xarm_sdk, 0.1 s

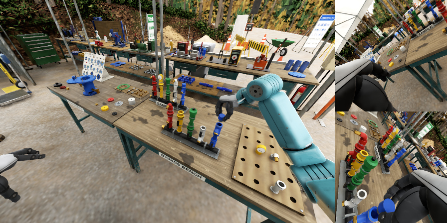R 532 -322 253, 0 0 -100, 100 9 0, 24, tips 15 26 124, 24 64 125, 6 65 126. L 373 389 229, 26 -2 -97, -96 10 -26, 96, tips 15 12 123, 21 -106 124, 4 -106 125. Base. Head -8 38. Camera 135 -12 619, 78 -11 -61, -14 -99 0
right.set_servo_cartesian([532.4, -321.6, 253.4, -179.9, -0.1, 95.0])
right.set_gripper_position(208)
right.move_thumb(15.4, 26.3, 124.3)
right.move_index(24.2, 64.4, 125.4)
right.move_middle(6.2, 65.3, 125.8)
left.set_servo_cartesian([373.0, 389.4, 229.2, -165.0, 0.2, -95.9])
left.set_gripper_position(850)
left.move_thumb(15.2, 12.0, 123.1)
left.move_index(21.2, -105.7, 124.2)
left.move_middle(4.1, -106.2, 125.3)
base.move(0.0, 0.0, 0.0)
head.move(-8.0, 37.9)

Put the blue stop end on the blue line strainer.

right.set_servo_cartesian([531.3, -323.6, 253.3, -179.9, -0.1, 95.0])
right.set_gripper_position(76)
right.move_thumb(15.8, 35.2, 122.3)
right.move_index(23.5, 60.0, 124.3)
right.move_middle(5.8, 60.8, 124.4)
left.set_servo_cartesian([373.0, 389.3, 229.2, -165.0, 0.2, -95.9])
head.move(-7.9, 37.8)
